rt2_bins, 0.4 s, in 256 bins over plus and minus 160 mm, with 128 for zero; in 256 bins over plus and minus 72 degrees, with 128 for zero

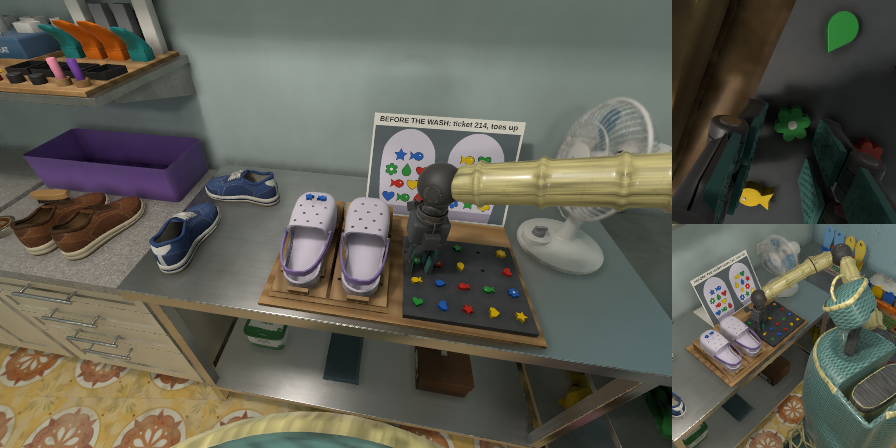R 655 35 47, 0 0 -100, 37 -93 0, 35. Base. Camera 127 32 615, 68 29 -67, 39 -92 0

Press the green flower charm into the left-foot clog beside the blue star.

0 128 128 128 128 128 127 213 128 128 128
